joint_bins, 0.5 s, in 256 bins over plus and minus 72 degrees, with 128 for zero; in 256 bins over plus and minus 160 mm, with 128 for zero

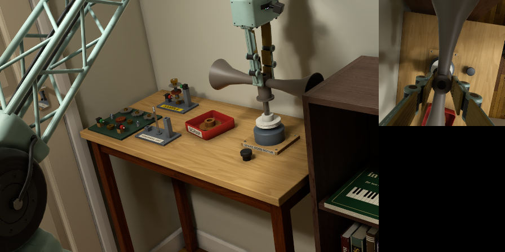R joints -16 58 63 0 60 -74, 994 269 224, 0 0 -100, -100 0 0, 39. Torso joints 221. Camera -179 -688 794, 60 68 -42, 68 -71 -17

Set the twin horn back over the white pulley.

128 132 130 128 122 128 40 128
